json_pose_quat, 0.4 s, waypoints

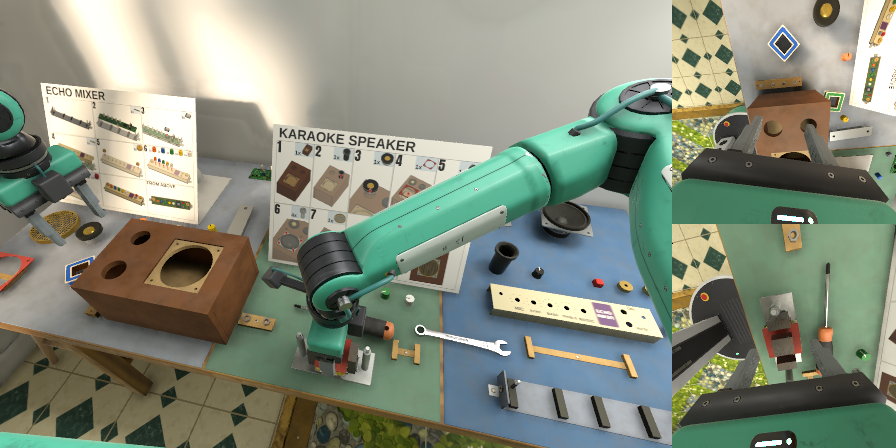R 343 17 76, 1 0 -100, 99 -14 1, 76. L 464 465 202, 0 0 -100, 92 -39 0, 63. Base. Camera 119 -8 599, 69 6 -73, 8 -100 -1
{"right": {"position": [0.343, 0.017, 0.076], "rotation": [0.003, 0.756, 0.655, 0.003], "gripper": 0.076}, "left": {"position": [0.464, 0.465, 0.202], "rotation": [0.003, 0.834, 0.552, 0.000], "gripper": 0.063}, "base": [0.000, 0.000, 0.000]}

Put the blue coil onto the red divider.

{"right": {"position": [0.364, -0.037, 0.132]}, "left": {"position": [0.481, 0.534, 0.174], "rotation": [0.002, 0.908, 0.418, 0.000], "gripper": 0.073}}
